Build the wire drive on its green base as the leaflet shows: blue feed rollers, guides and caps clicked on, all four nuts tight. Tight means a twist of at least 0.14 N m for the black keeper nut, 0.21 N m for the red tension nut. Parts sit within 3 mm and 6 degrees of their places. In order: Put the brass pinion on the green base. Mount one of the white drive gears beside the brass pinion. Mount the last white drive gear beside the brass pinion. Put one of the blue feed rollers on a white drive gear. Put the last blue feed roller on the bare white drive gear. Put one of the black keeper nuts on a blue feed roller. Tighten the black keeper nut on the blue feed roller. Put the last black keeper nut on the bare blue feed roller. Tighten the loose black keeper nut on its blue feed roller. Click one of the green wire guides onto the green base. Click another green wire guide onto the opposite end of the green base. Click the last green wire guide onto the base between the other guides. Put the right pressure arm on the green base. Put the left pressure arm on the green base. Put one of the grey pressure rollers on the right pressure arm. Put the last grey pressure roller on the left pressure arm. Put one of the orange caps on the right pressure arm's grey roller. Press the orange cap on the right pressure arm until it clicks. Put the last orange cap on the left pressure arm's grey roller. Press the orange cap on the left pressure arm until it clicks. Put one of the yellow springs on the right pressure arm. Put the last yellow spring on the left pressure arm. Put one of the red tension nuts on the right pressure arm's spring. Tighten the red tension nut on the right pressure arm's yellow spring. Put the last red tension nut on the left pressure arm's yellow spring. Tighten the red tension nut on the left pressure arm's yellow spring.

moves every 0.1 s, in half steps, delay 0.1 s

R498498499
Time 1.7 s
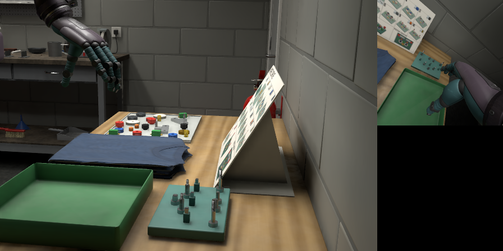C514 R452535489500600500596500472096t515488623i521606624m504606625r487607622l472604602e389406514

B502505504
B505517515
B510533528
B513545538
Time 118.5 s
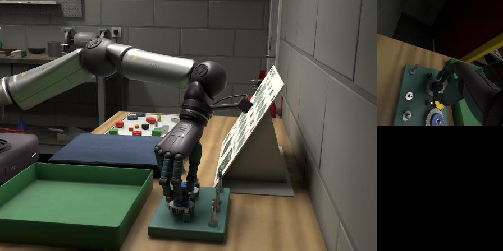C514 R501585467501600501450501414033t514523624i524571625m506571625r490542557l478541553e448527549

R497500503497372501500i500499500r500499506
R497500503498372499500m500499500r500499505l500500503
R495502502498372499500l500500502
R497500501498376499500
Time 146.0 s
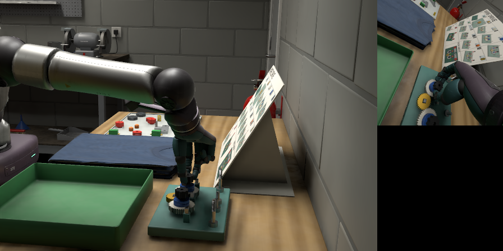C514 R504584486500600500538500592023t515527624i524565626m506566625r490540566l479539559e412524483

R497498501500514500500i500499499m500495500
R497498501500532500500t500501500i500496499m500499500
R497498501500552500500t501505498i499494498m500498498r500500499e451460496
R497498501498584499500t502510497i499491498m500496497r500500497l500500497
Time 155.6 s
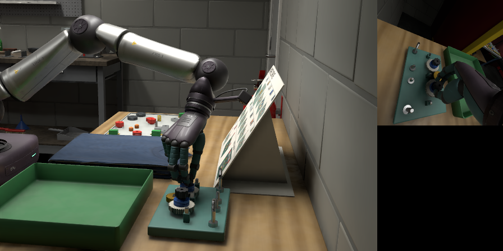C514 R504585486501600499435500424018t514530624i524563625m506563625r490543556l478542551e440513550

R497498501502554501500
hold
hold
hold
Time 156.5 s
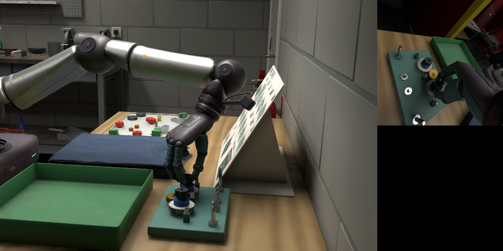C514 R504585486500600500416500447019t515529624i524564626m506563625r490543556l478542551e446524542

R497498501500412500500t500494500i500506500m500507500r500499501l500499501
R497498501500384500500i500506500m500506500r500499502l500500503
R497498501500368500500i500503500r500498506l500499504
R496498500500360500500r500499504l501498506e401390515
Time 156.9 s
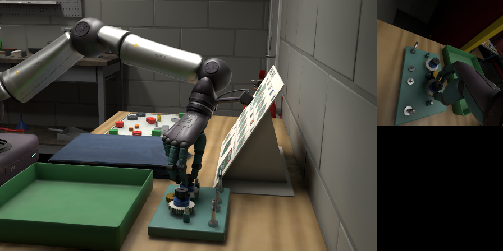C514 R504585487500600500446501416031t515524624i524570626m506570625r490542557l478542552e439512550

R496498500498360499500r500499507
R495498502498360499500l500499502
R497498503499368497500r500499504l500500502
R497498501499376497500
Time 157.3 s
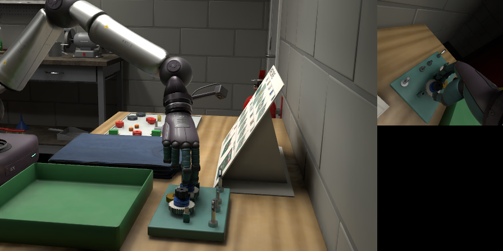C514 R503585487499600501523501403033t515523624i524571626m506571625r490541564l479540557e423495550

R496498498499388497500
R497496497499396497500
R497496497501404498500l500499501
R499494497501406498500
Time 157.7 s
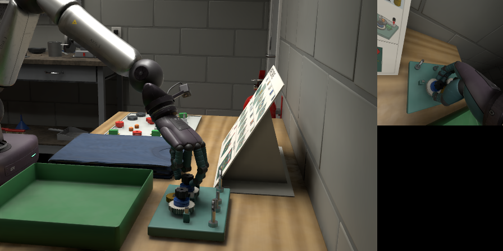C514 R503585487498600500580501439033t515523624i524571626m506571625r490540566l478540559e411488533

R499494497502404496500
R500494496502398496500l501500500
R498492495503388497500e452584332
R499492493503376497500
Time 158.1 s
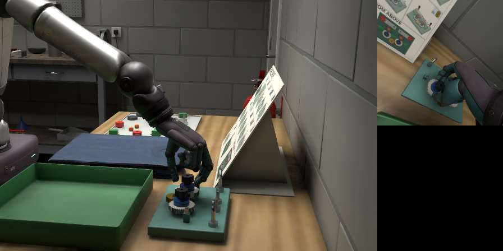C514 R503585487498600499600502491033t515523624i524571626m506571625r490540566l478539560e401492508

R499492493503366497500
R499494493503362497500
R498496495503360497500
R497498497503360499500
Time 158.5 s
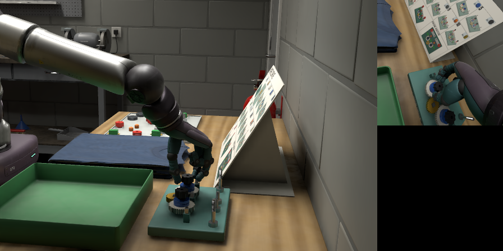C514 R504584487499600499579502561033t515523624i524571626m506571625r490540566l479539559e401510486

R496500498504370502500
R496502500501384503500
R495500502501418503500
R495500502501454503500
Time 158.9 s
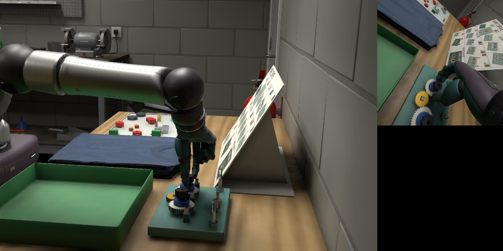C514 R504584486501600499515500599033t515523624i524571626m506571625r490540566l479539559e419529485

hold
hold
hold
R498500499t500503500i500497500m500498500
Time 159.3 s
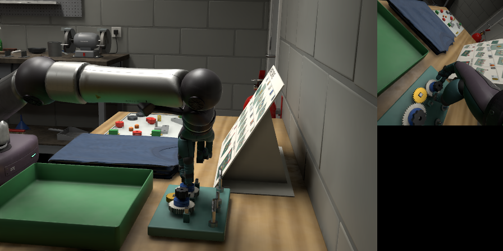C514 R504584486500600500495500600033t515523624i524571626m506571625r490540566l479539559e426534489

R498500499500502500500t500505500i500494500m500495500
R498498499500504500500t500505500
Rt500505500i500494500m500495500
R497498501500508500500t500504500i500494500m500495500
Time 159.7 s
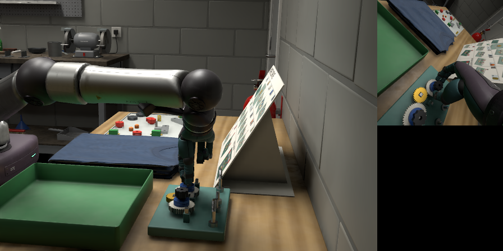C514 R504585486500600500495500600025t515527624i524566626m506567625r490540566l479539559e426534489

R497498501500514500500t500504500i500499500m500495500
R497498501500532500500t500502499i499497499m500499499
R497498501500554500500t501507498i499495498m500498498r500500499l500500499
R497498501498586499500t502511497i499493498m500496498r500500497l500500497
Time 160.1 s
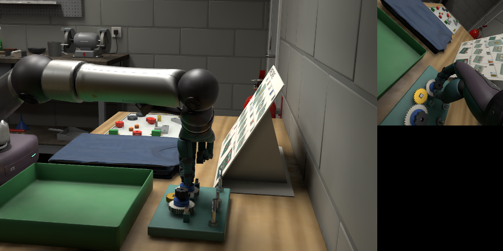C514 R504584486499600500504500600021t515529625i524564626m506564626r490540566l479539559e424533487

R497498501499612497500t502512497i499493498m500495498
R497498501499630497500t502512497r500500497
R497498501501638498500i498493498r500500497l501501498
R497498503501640498500l501501498
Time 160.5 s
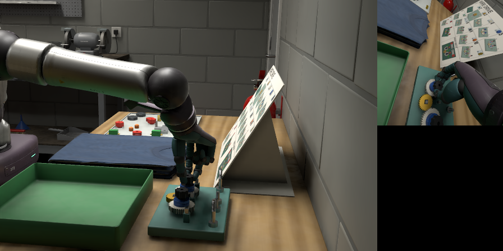C514 R504585486499600499557501582018t515530624i524563626m506564625r490540563l479539557e407518483

R497498503501640498500r500500497l501501498
R497500503499630497500r500500497l500500498
R497500501499620497500
R497500501498608499500t504512497r500501498l500500498
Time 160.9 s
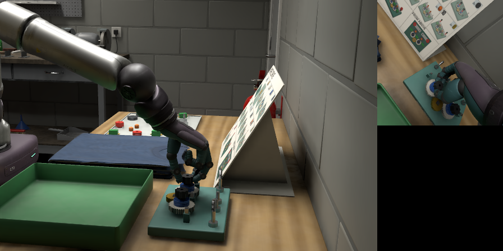C514 R503585487498600501599502516018t513530624i524563625m506564624r490540560l479540554e398498497

R497498501498600499500
R497498501498594499500
R497498501498594499500r499501499l500501499
R499498502497598501500e566508637
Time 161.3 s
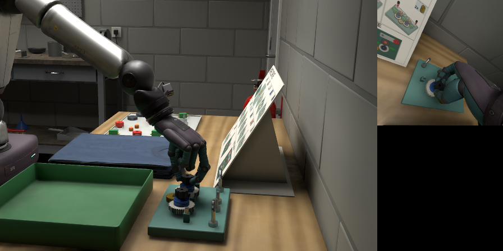C514 R503585487500600502590501456018t514531624i524563625m506564624r491541558l479540552e406488523

R499498502497602501500
R499498502497614503500t503511497i499492498r500501499l500501499
R500498500497626503500
R500498500497634503500
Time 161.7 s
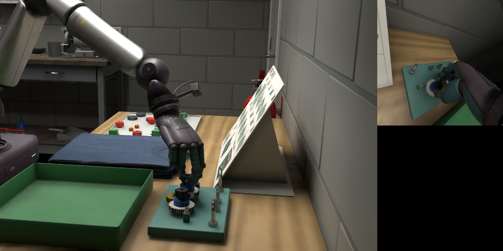C514 R503585487501600502551502414018t515531624i524563626m506564624r490541557l478541552e417491544

R500498500497638503500
R500498500497640503500
R500498500498640504500
R499498502499630502500
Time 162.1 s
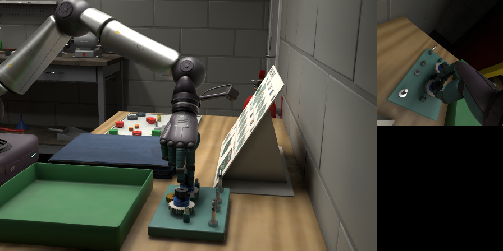C514 R504585486501600501474501403018t515530624i524562626m506563624r490542556l478542551e433505553

R499498502501614503500
R497498501501580503500
R497498501501544503500
hold
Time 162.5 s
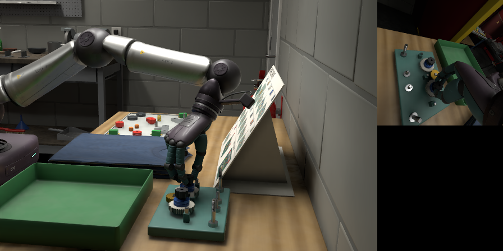C514 R504585486501600499419500442018t514530624i524562626m506564625r490542556l478542551e445523544

R497498501502504501500
hold
hold
R497498501500496500500t502508498i499496499m500498500r500501500
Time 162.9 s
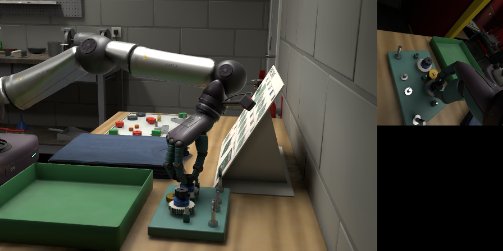C514 R504585487500600500415500448018t514530624i524562626m506564625r490542556l478542551e446525541

R497498501500490500500t501502500i500499500m500499500r500501500
R497498501500472500500t500498500i500502500m500502500r500499500
R497498501500448500500t500496500i500503500m500504500r500499500
R497498501500416500500t500494500i500508500m500507500r500499501l500500501
